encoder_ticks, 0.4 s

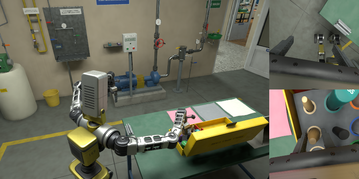R joints 83 41 -78 60 -110 83 49, 612 -363 54, 22 -14 -97, -52 -86 0, 40. L joints 114 51 -83 104 -68 110 47, 390 221 252, 0 0 -100, -21 -98 0, 110. Torso joints 365. Base. Camera -441 -740 1037, 66 57 -49, 64 -77 -2
2990,2517,1156,2727,801,2995,2607,40,3348,2625,1099,3235,1279,3300,2578,110,365,0,0,2048

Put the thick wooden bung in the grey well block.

3049,2539,1173,2790,820,3084,2631,43,3348,2625,1099,3235,1279,3300,2578,110,365,0,0,2048
